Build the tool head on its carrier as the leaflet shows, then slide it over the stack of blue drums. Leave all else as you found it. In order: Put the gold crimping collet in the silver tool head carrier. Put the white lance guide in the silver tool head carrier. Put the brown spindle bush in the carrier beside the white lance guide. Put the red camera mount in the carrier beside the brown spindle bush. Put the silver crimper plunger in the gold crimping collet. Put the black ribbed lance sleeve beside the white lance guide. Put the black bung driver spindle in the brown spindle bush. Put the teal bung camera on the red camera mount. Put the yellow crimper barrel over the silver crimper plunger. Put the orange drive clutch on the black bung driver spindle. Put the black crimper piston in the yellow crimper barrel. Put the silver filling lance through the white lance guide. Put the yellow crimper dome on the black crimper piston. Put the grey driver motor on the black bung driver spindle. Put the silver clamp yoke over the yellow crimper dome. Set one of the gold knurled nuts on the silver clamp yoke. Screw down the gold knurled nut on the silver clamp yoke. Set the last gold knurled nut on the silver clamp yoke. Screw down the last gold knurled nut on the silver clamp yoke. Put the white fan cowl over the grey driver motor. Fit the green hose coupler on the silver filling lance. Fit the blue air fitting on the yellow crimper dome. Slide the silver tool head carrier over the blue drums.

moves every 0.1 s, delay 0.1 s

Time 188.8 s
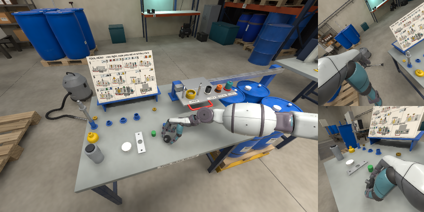C544 R512653343455576453429501570024t522526653i523585655m509556578e646571296 L337553316500600500525500403119t521514652i530370654m506370654e333554192 E486544

Re501514491
Re500514492
Re500515491
Re500516490
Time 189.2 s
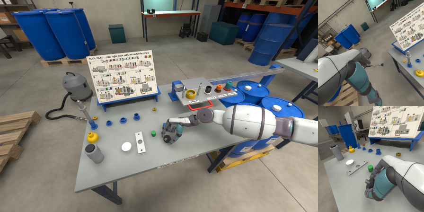C544 R512653343455576453429501570024t522526653i523585655m509556578e647579291 L337554316500600500524500403119t521514652i530370654m506370654e333554192 E486544

Rt501512498i501489498e499515491
R500499500t500503500i500497500
Rt500499500i500501500e500506496
hold
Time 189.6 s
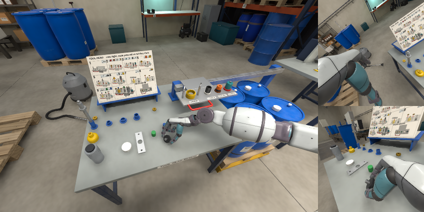C544 R513653343455576453429501570026t522525653i523586655m509556578e646583289 L337553316500600500525500403119t521514652i530370654m506370654e333554192 E486544

Rt500499500
Ri500501500
R500498500t501497500i500503500
R500493500t501496500i500504500
